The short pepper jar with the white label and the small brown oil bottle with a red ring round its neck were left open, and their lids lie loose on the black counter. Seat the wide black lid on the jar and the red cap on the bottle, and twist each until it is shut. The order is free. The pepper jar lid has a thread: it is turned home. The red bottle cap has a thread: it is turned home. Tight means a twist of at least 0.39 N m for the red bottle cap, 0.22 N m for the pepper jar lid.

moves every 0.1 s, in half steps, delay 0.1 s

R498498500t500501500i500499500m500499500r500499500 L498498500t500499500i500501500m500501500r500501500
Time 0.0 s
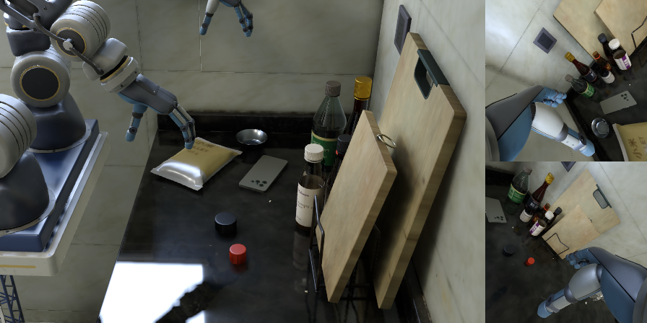C532 R467630471500600500600500497081t513490603i518589604m503590605r489590602e370546477 L492621573500600500400500503081t513510603i518411604m503411605r489410602e399542544

R506496501498498502500t500512501i500488501m500488500r500488500 L503504495498498500500t500496501i500505501m500505500r500505500
R519494505497494505500t500511501i500488501 L510514490496494503500i500507501
R542492509493488507500t500507501i500494501m500490500r500490500 L525532481491490506500t500494501m500505500r500505500
R567486512490480512500t500504500i500497500 L541550470485484509500t500496501i500501500m500501500r500504500
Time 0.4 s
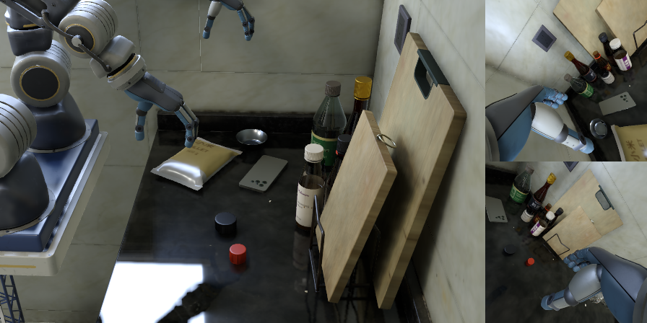C532 R472629472496600497600504501066t513500605i518578606m503578605r489578602e376544476 L495625570498600496400498499077t513506604i518418605m503415605r490415602e404542545

R580484516487476517500t500509501i500495500m500498500 L550562464481480509500t500487502i500505501m500503500
R581484520485474517500t500502500i500498500 L550568464479480508500t500498500i500501500m500501500
R569486520487474517500t500512500i500496500m500496500 L543566470476484502500t500489501i500507501m500504500
R553490521491472518500t500497500i500502500m500500499 L535560477473486495500t501482500i500511501m500507500
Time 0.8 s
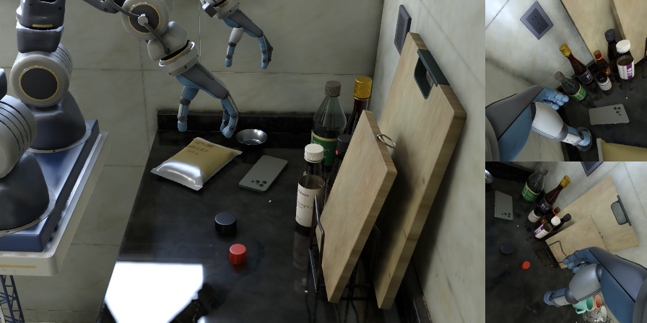C532 R489626475485598485596518519058t513505605i518575606m503576605r490577602e397542474 L506640562494598480401491486067t513499605i518421606m503418605r490418602e421545547

R538492521493472518500m500501500 L525556483472488489500t500504499i500498499m500501500
R529494523493472518500t500494499m500502500 L522554486471488487500i500494499
R520500523495470517500t500497499 L522554486469488485500
R512508522499468514500 L522554486469490483500
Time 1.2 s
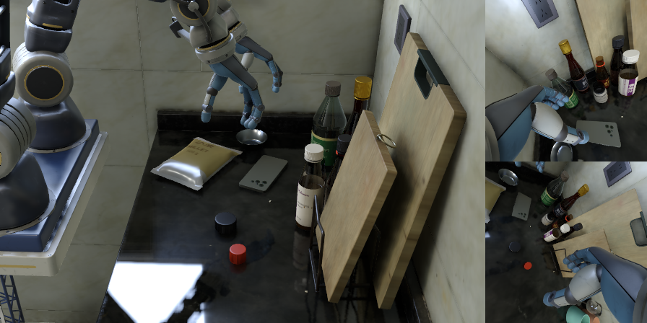C532 R496626480476594476586532539061t513503605i518576606m503577605r490577602e410543474 L512652558504591458402495479068t513500605i518419605m503419605r490418602e432550556

R506514521503468514500 L522554486469488485500
R502516522504470513500 L523550484469486485500
R500522522506470511500 L525546479471486485500t500501500
R498528521508468509500 L524542475473484485500
